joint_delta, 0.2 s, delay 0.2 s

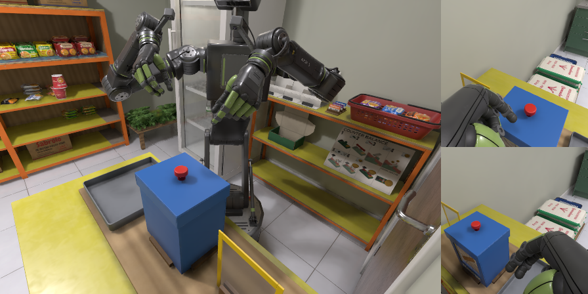R joints 49 60 -4 133 -111 102 -95, 420 -268 1169, 29 51 -81, 87 -49 1, 30, tips 15 25 124, 23 69 126, 6 69 125, -10 40 66, -22 39 59. L joints 87 9 -62 78 60 -69 78, 582 -124 1161, -2 -63 -78, -100 3 0, 31, tips 15 -16 124, 15 -78 125, 6 -44 74, -10 -40 66, -22 -39 60. Torso joints 427. Base. Camera 1065 -152 1360, -86 8 -51, 6 100 5

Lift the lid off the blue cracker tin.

R498501503501502500500499t500500500i500500500m500500500r500500500l500500500 L500500500502499499502501t500500500i500500500m500500500r500500500l501500500 B566586401
